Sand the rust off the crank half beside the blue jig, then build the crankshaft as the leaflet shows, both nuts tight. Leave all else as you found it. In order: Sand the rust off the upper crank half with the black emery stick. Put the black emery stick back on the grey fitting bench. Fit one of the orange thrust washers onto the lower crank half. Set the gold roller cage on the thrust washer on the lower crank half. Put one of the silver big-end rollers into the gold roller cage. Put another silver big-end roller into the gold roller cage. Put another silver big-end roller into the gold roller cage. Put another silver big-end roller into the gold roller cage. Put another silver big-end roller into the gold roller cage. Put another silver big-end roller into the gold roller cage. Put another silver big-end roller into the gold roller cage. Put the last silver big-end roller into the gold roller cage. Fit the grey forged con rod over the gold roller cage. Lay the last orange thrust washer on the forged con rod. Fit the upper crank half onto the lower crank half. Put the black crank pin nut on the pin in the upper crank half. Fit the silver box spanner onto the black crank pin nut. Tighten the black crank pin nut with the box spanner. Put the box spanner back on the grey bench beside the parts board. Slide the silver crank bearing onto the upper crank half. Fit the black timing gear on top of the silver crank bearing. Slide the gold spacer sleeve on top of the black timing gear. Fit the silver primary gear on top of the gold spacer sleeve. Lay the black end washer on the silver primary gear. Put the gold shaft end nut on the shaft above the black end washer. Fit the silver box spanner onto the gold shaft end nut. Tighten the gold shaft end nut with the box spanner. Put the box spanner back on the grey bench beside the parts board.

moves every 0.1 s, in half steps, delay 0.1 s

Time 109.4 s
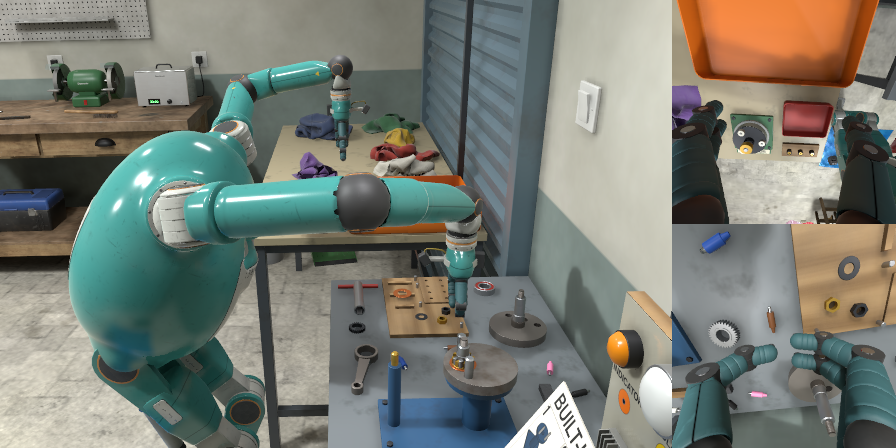C523 R560666519501600498512502599012t500485629i512514630m488515631e508585466 L499622680501600500503500400126t500575645i512426647m488426647e427580689

R516524557502506500500
R508512529
R501504508
hold
hold
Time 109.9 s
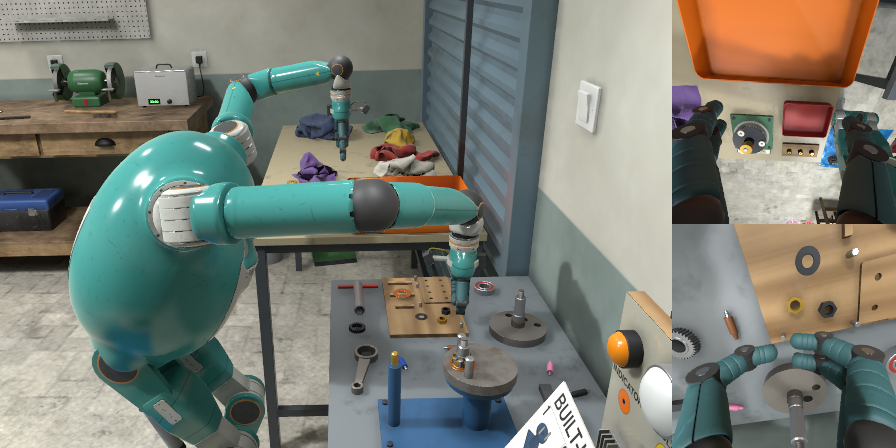C523 R562671530500600500515500599012t500485629i512514630m488515631e513591478 L499622680501600500502500400126t500575645i512426647m488426647e427580689

R500514500
R500530498
R500538498
R502534500
R500528500
